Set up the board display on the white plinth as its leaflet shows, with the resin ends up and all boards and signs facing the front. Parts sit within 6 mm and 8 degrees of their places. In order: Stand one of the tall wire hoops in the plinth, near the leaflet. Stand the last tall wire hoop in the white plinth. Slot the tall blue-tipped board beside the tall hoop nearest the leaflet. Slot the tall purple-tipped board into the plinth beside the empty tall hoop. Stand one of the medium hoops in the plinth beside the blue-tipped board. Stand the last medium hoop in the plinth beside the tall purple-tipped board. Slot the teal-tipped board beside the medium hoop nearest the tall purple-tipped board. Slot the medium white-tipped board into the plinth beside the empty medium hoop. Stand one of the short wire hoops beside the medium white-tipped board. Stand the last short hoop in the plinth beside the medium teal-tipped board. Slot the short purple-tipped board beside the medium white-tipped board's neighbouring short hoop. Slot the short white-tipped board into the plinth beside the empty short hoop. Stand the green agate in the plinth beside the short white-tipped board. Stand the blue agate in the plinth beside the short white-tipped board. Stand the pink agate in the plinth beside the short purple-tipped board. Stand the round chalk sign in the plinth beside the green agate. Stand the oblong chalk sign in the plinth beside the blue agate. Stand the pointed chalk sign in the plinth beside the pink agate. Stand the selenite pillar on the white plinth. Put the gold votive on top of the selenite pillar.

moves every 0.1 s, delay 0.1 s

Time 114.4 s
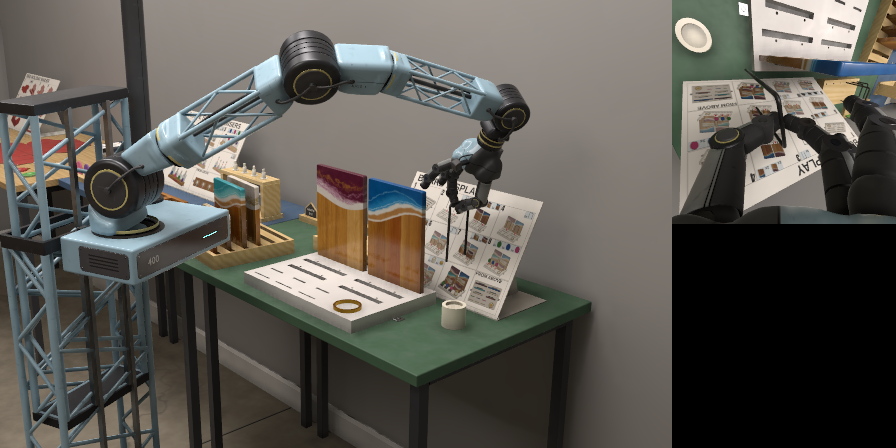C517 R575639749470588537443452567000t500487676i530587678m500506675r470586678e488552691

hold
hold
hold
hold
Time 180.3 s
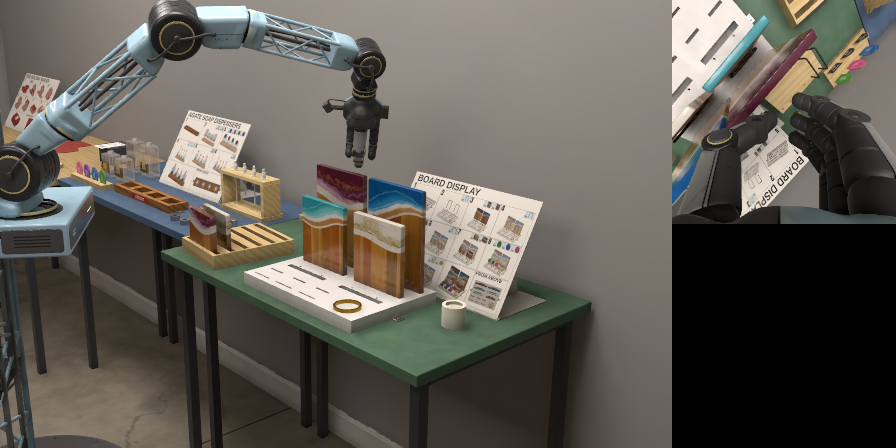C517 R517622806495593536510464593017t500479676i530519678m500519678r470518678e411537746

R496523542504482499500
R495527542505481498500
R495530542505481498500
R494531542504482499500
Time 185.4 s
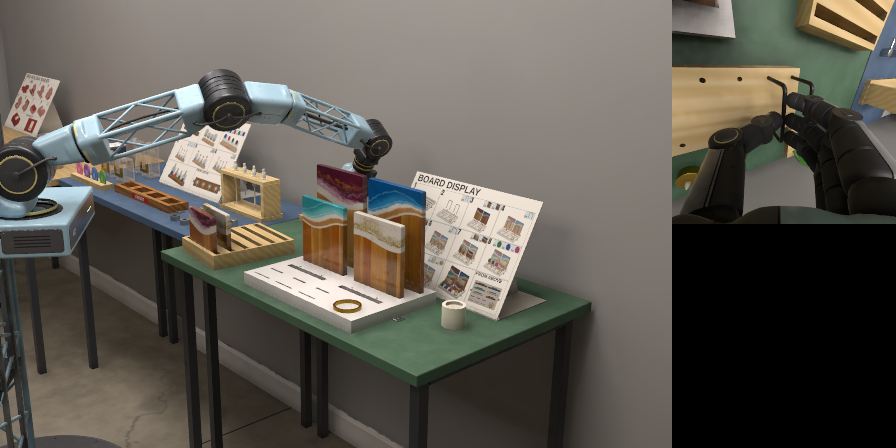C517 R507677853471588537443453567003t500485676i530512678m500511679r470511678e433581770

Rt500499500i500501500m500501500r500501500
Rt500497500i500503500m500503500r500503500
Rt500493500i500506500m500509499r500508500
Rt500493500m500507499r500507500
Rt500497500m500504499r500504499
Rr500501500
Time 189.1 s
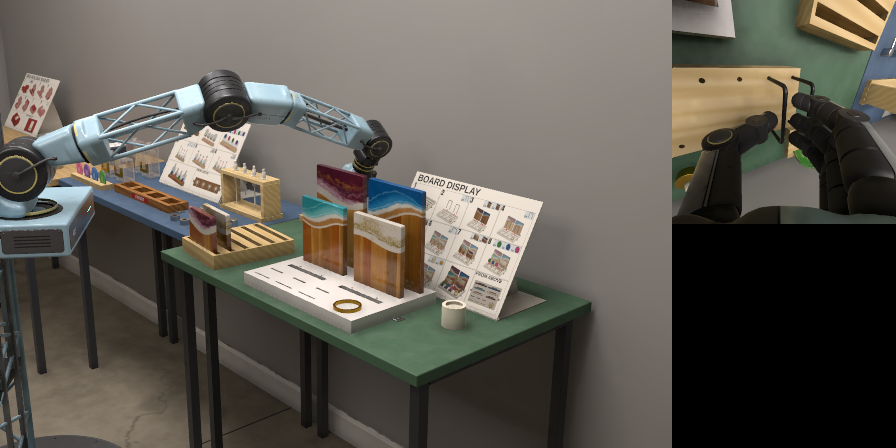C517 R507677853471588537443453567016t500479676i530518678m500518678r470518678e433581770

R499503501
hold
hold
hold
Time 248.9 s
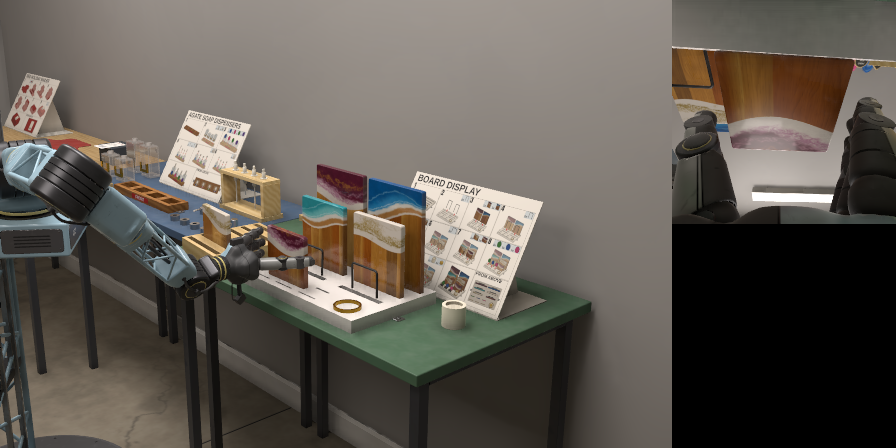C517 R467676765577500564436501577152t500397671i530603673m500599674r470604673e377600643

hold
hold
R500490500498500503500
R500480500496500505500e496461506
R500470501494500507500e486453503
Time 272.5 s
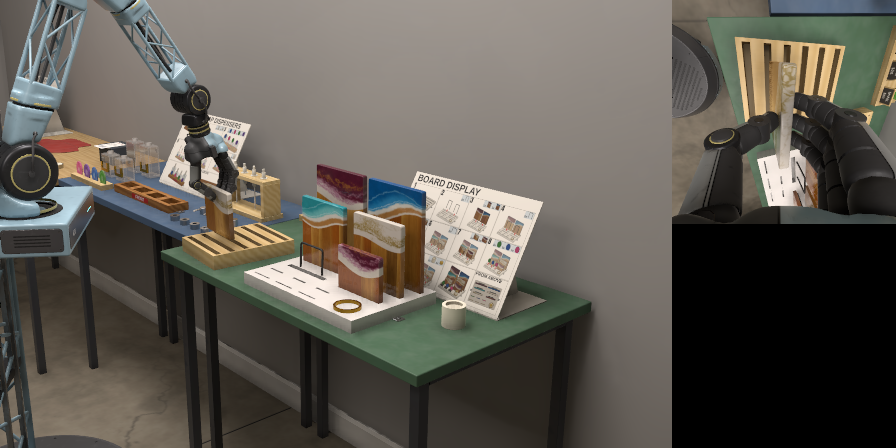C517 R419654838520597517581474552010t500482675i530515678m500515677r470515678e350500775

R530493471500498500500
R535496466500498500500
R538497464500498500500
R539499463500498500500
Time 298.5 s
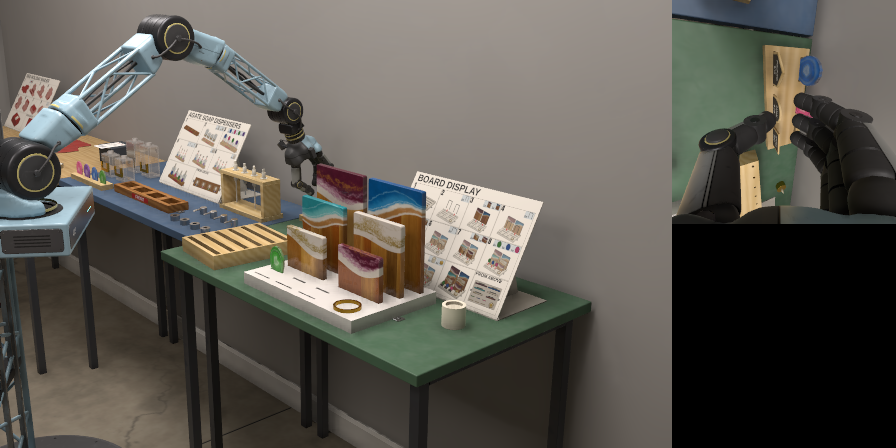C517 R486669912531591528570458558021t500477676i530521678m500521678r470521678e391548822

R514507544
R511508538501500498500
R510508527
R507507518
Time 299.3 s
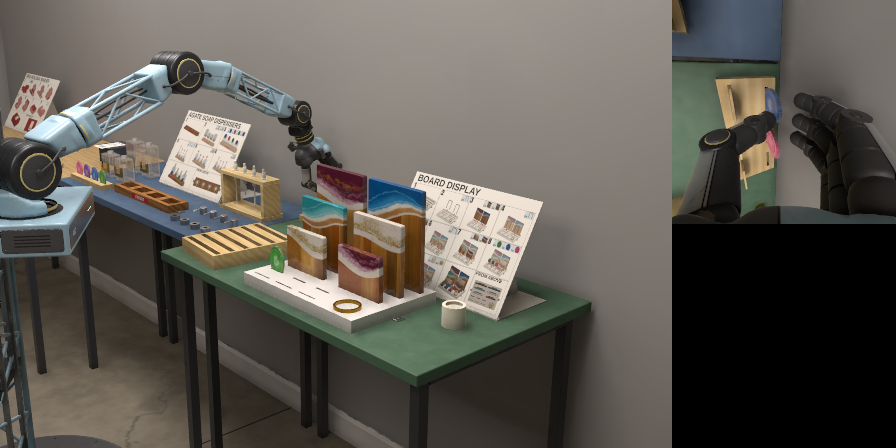C517 R493675934534590528569456558021t500477676i530521678m500521678r470521678e394572837

hold
R502508500500501500500
R503515500
R502520500
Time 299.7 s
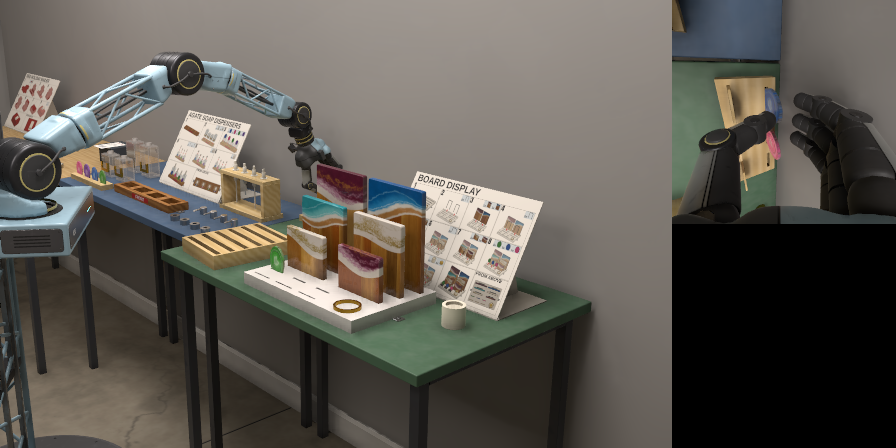C517 R493677934534590528569456557021t500477676i530521678m500521678r470521678e394573837

R501516500
R500511499
R500507500
R500503500
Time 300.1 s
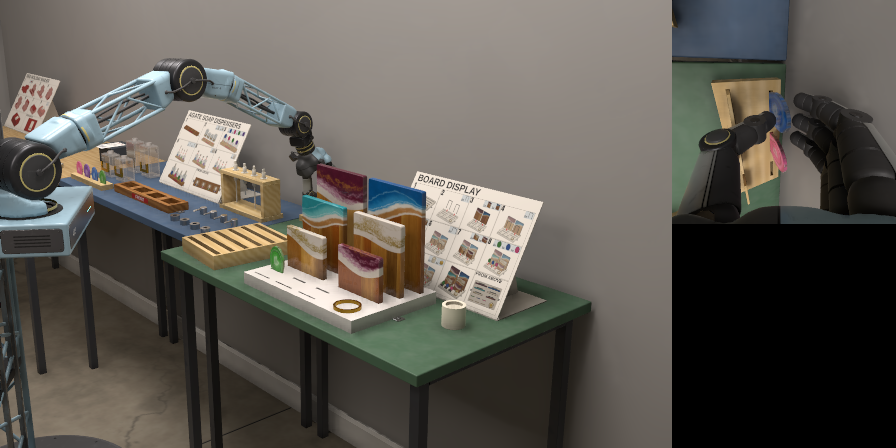C517 R494683934534590528569456557021t500477676i530521678m500521678r470521678e395577838

hold
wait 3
Rt500512499m500490497
hold
Rt500513498m500490497
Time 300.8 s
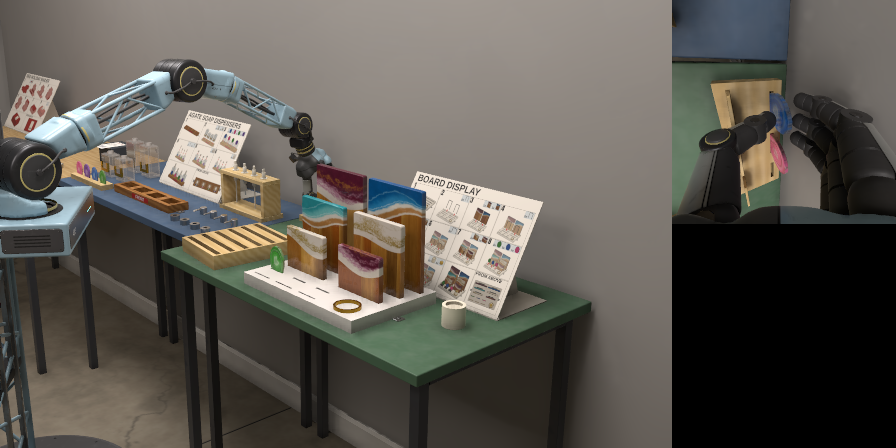C517 R494683934534590528569456557017t500479675i530521678m500519678r470521678e395578838

Rt500509498m500492498
Rt500513497m500492498
Rt500515495
Rt500516495
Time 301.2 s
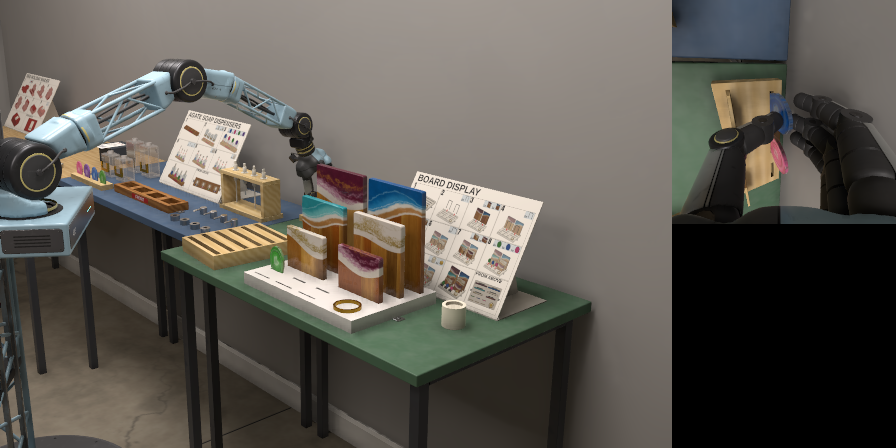C517 R494684934534590528569456557004t500488675i530521678m500515677r470521678e395578838

Rt500516493m500490497
Rt500515492
Rt500513492
hold
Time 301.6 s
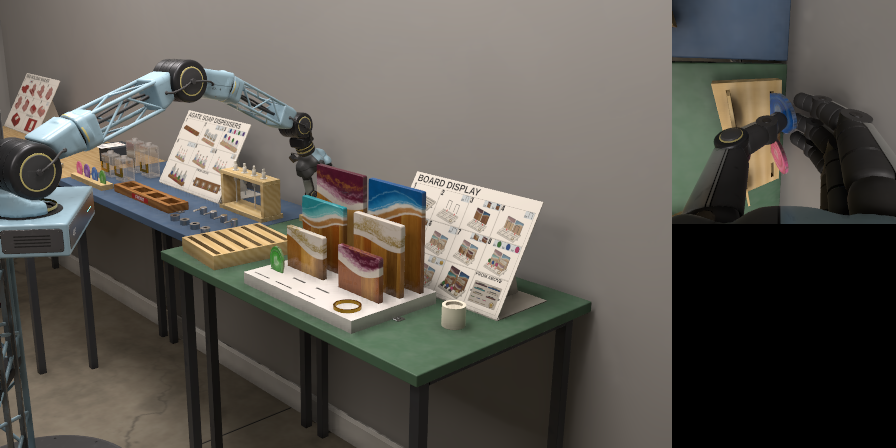C517 R494684934534590528569456557002t500493675i530521678m500518679r470521678e395578838

hold
R500490500
R500480499
R498473494
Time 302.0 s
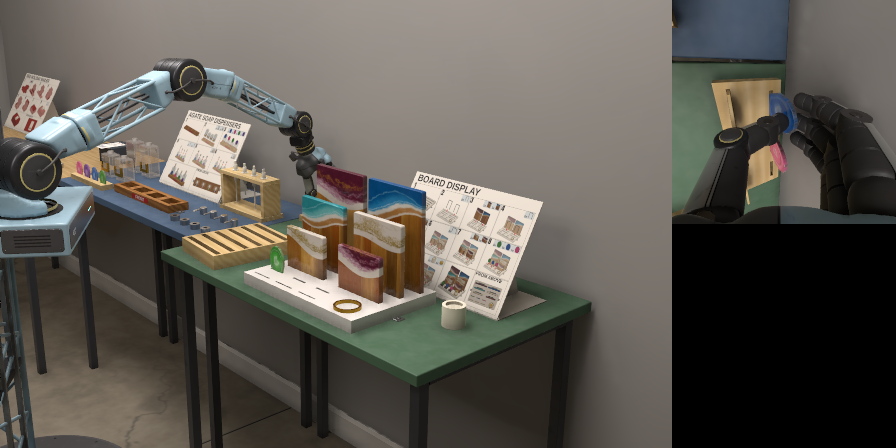C517 R494681934534590528569456557001t500495673i530521678m500519679r470521678e395577838

R495473487
R492473477
R488473467
R485475458
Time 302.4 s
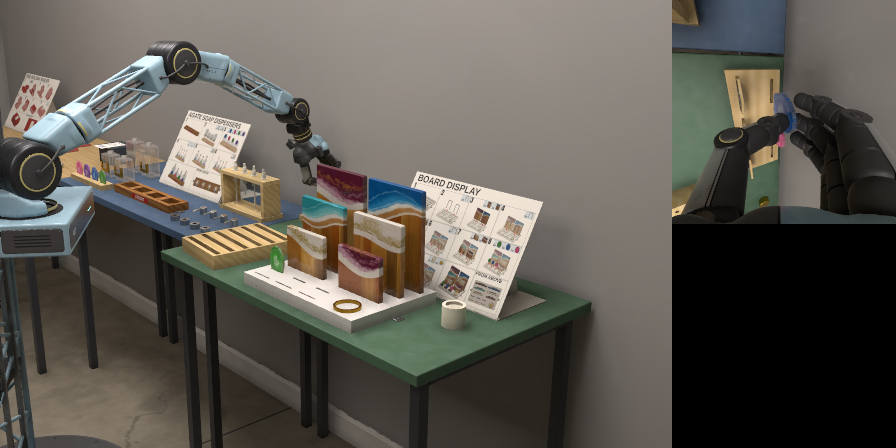C517 R491670927534590528569455557000t500496672i530521678m500519679r470521678e393565834

R483478453
R483483449
R484486447
R485490446e487463471
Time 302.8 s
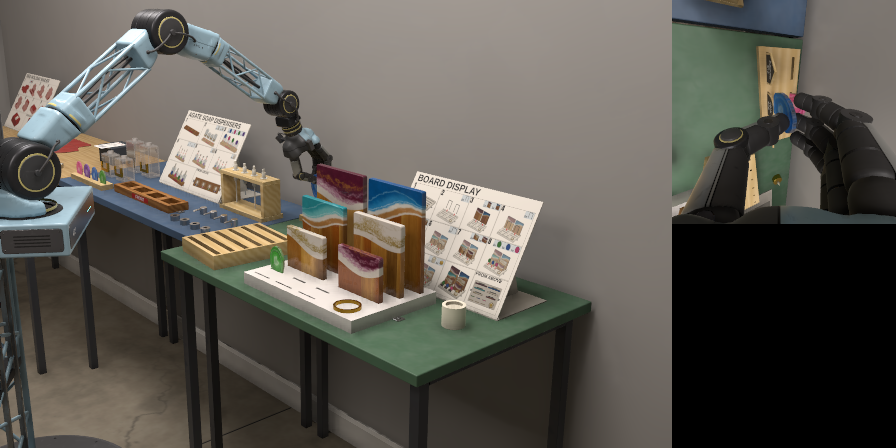C517 R484662907535589529569455557000t500496672i530521678m500519679r470521678e387544822

R485493445e488467471
R485495445499500500500e491470468
R487496445
R486497445
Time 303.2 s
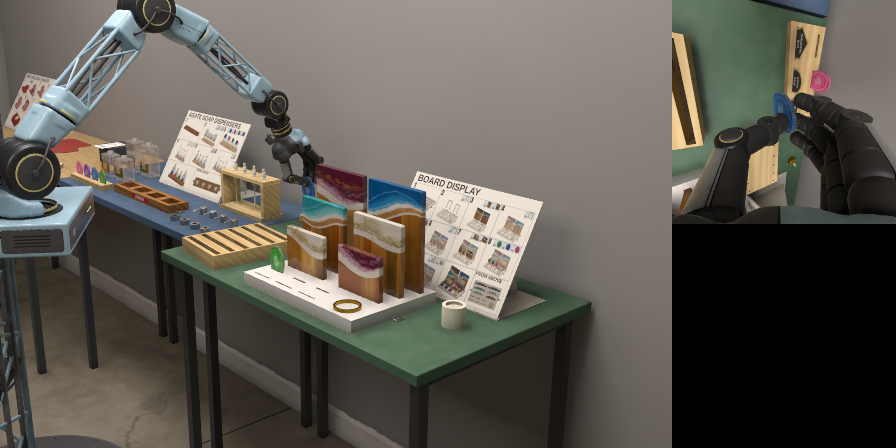C517 R478659884535589529568454557000t500496672i530521678m500519679r470521678e382529809

R486498445
R486497445
R486496446
R485496446
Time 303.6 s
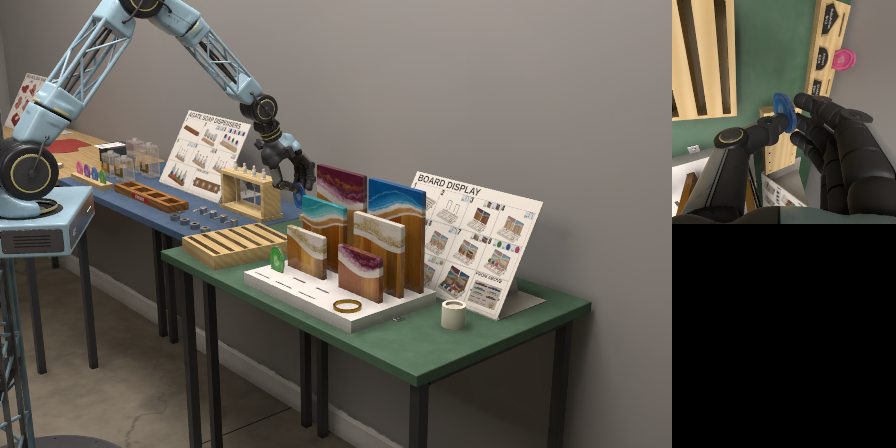C517 R472658861536589528568455557000t500496672i530521678m500519679r470521678e379519794

R485496446
R486496446
R486496448
R486496447e489486464
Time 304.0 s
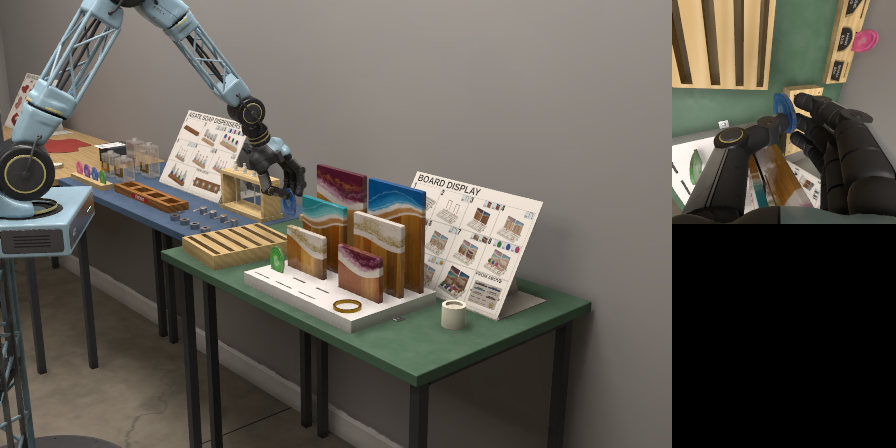C517 R466656839536589528568455557000t500496672i530521678m500519679r470521678e376511778

R487496446500500500500e486487467
R488496446e486489468
R490497447e487491469
R491499448e489492470
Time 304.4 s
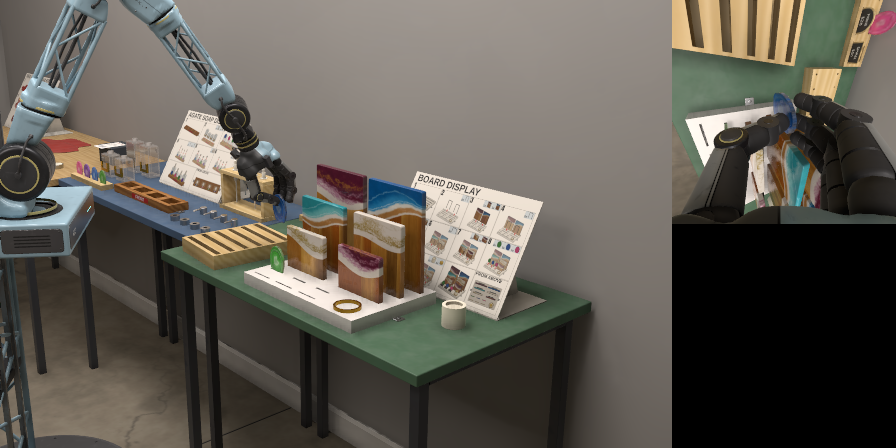C517 R460655816536589528568454557000t500496672i530521678m500519679r470521678e370506763

R493500448e491494471
R495502447500499500500e493496473
R497503447e495498475
R502506449e500501477
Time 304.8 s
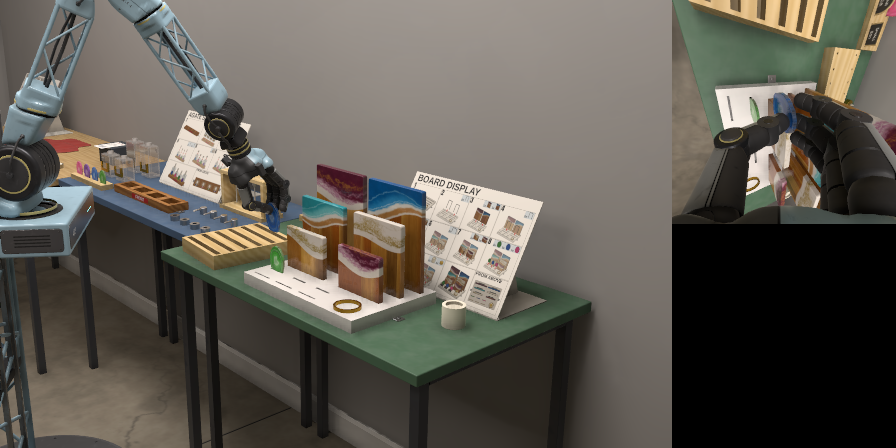C517 R457655794536589528568454558000t500496672i530521678m500519679r470521678e366503750

R506509452e506504475
R512512458e512508475
R517514465e518511477
R522517473e525515480
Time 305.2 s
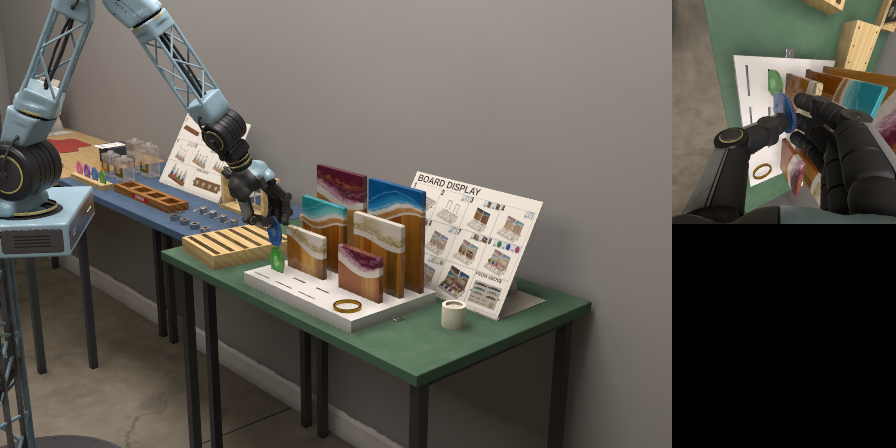C517 R461659775536589528568454558000t500496672i530521678m500519679r470521678e368504739

R528521480e530518484
R529522486e531520487
R525522493e528519490
R517517497e522515492
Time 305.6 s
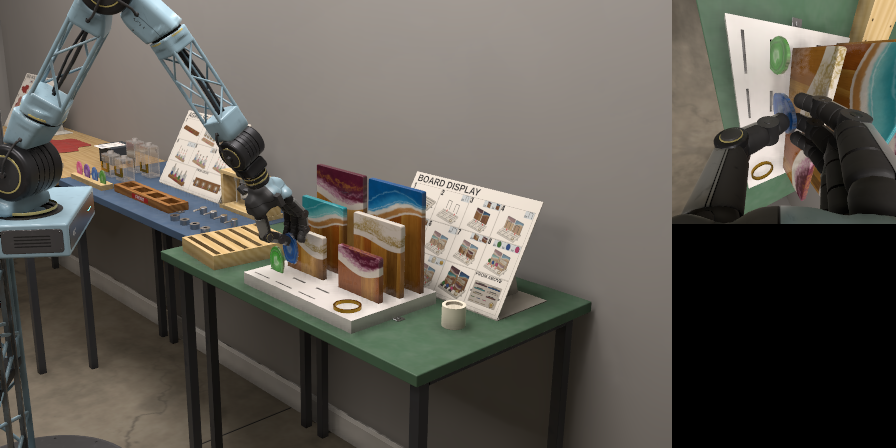C517 R472668767535589528568455558000t500496672i530521678m500519679r470521678e380512732

R510513499e514511494
R504508499e508507495
R501505500e504504496
R500502500e502501498
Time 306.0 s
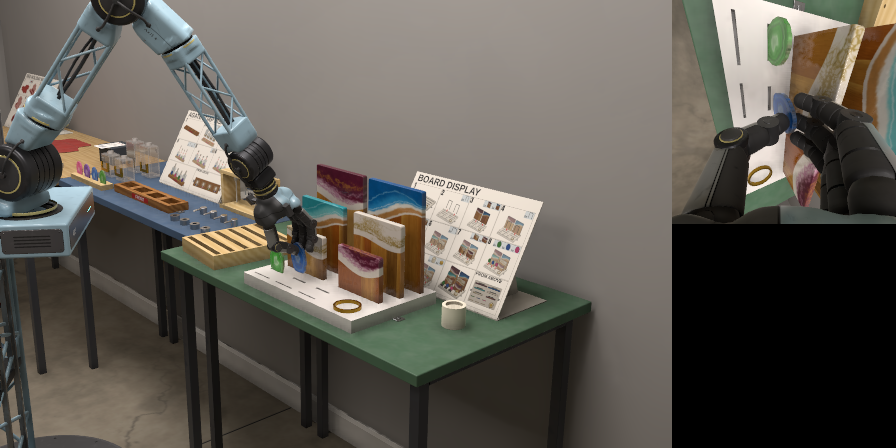C517 R476673767536589528568455558000t500496672i530521678m500519679r470521678e387517730

Re501501499
hold
hold
R500501501
R502506500
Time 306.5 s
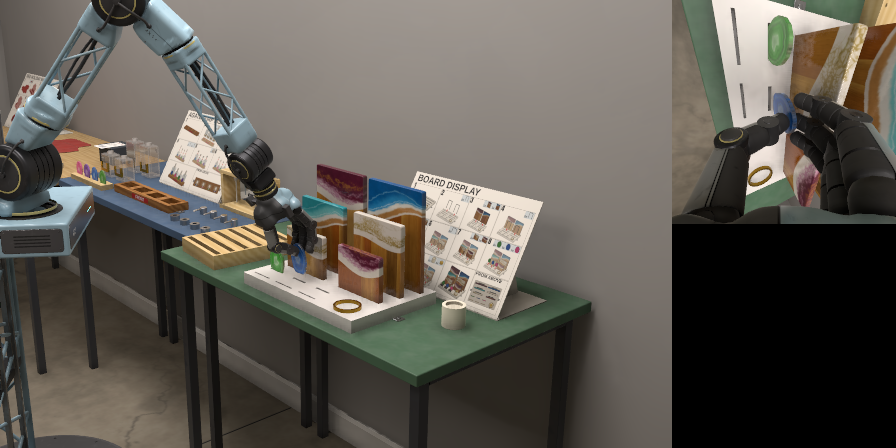C517 R476673767536589528568455558000t500496672i530521678m500519679r470521678e387517729

R503511499500500502500
R503511499500500505500
R502507501500500507500
R501504501500500506500
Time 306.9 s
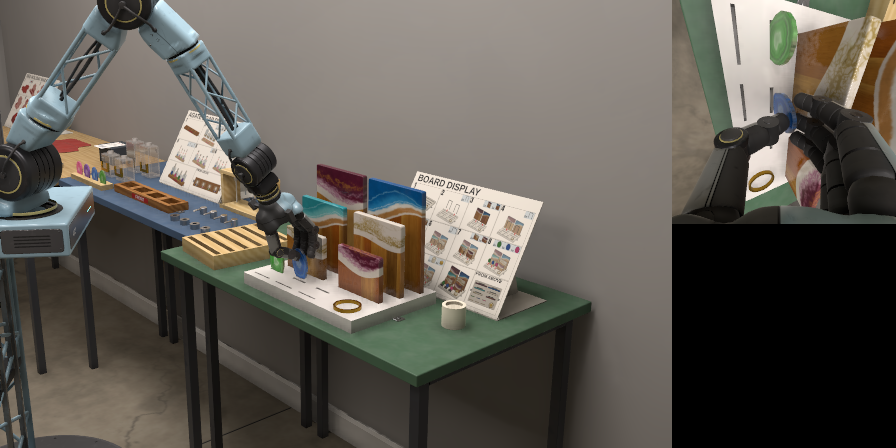C517 R477677766533590528569457558000t500496672i530521678m500519679r470521678e391519731

hold
R499501499
R499501499
hold
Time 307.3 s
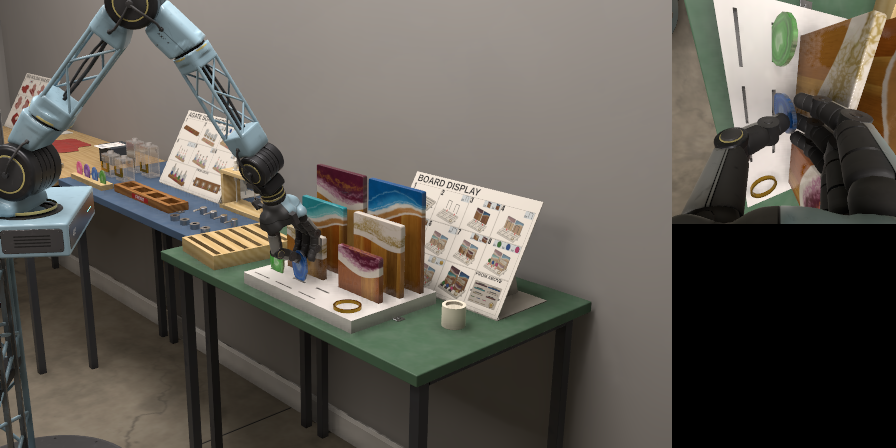C517 R477678767528592528571460558000t500496672i530521678m500519679r470521678e392520735

R499500499
R498500498
R498501498
R497500498
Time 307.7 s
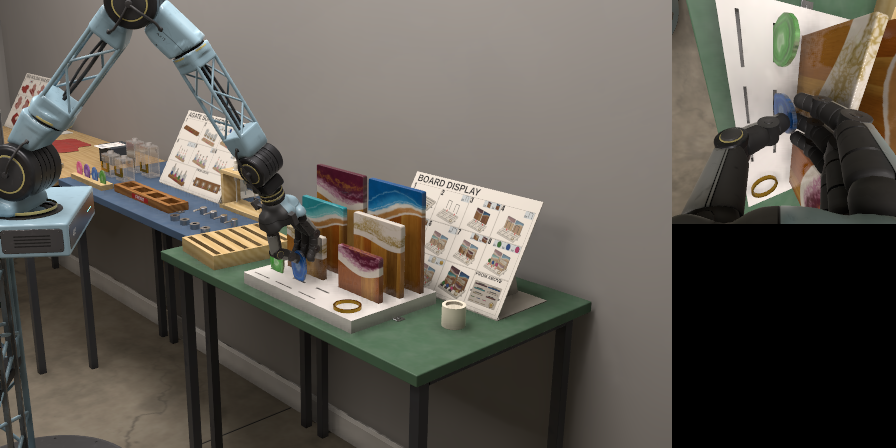C517 R476678766528592528571460558000t500496672i530521678m500519679r470521678e392520735

R497500498
R497500498
R498501498
hold
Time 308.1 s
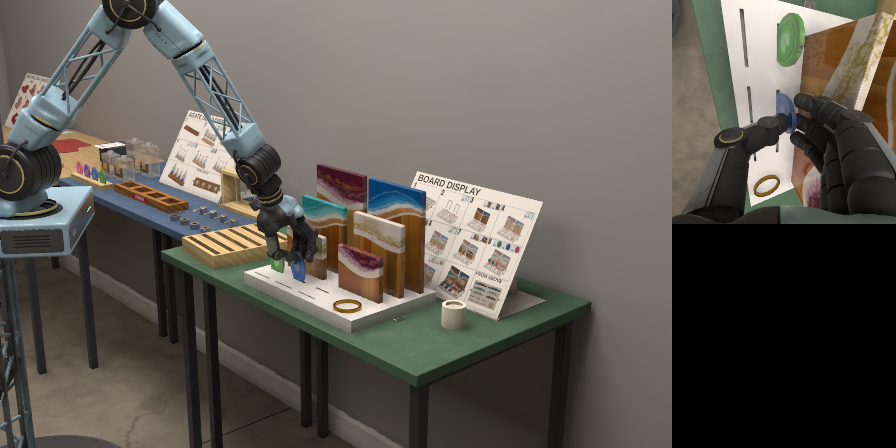C517 R475678765528592528571460558000t500496672i530521678m500519679r470521678e392520734

hold
hold
R501500500
R502501501
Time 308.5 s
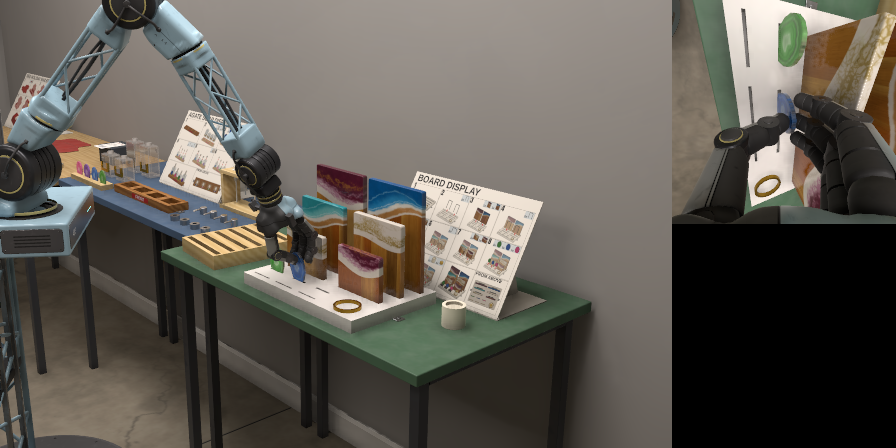C517 R475679765528592528571460558000t500496672i530521678m500519679r470521678e392520733

R503502502
R503503503
R503503502
R501504501
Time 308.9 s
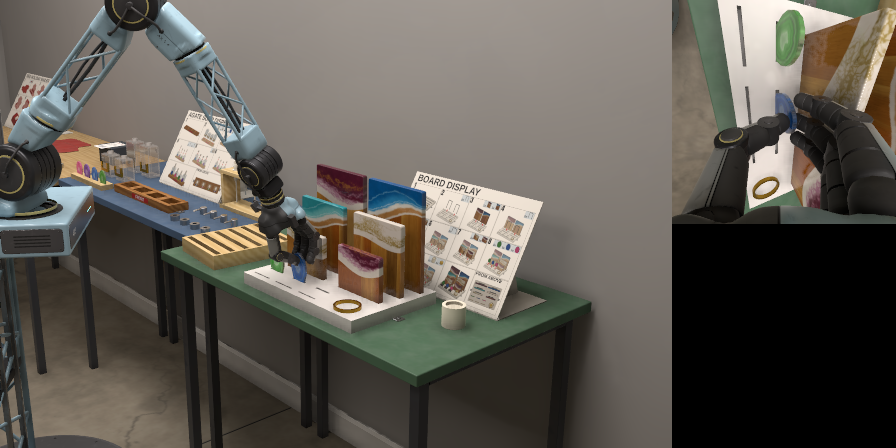C517 R476680766528592528571460558000t500496672i530521678m500519679r470521678e393521734

R500505500
R500506500
R500506501
R500499500
